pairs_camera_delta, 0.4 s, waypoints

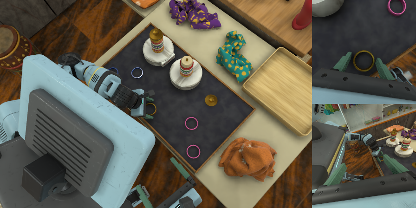R 4 200 619, -53 -56 64, 79 -59 14, 110. L -26 21 1024, 49 25 84, -1 96 -28, 72. Base. Camera 1004, -9 -29 -95

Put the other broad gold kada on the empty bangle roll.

L: position x=+0 y=+0 z=+0 grip=-22 | base forward=+0 left=+0 turn_left=+0.0
